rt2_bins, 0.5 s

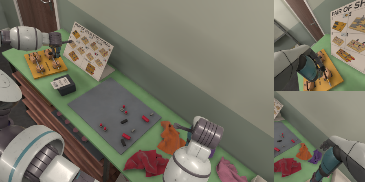R 465 -672 459, 0 0 -100, 100 0 0, 119, tips 21 -14 152, 30 130 154, 6 130 155. L 830 415 149, 1 3 -100, -55 -84 -3, 10, tips 20 -41 153, 33 -71 154, 8 -71 154. Base. Camera -152 -605 1303, 64 23 -74, 46 -88 13

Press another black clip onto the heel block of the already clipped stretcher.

0 128 128 128 128 128 128 0 128 128 128 128 128 128 128 128 128 129 143 90 128 128 128 255 128 128 128 128 128 128 128 128 128 128 128 128
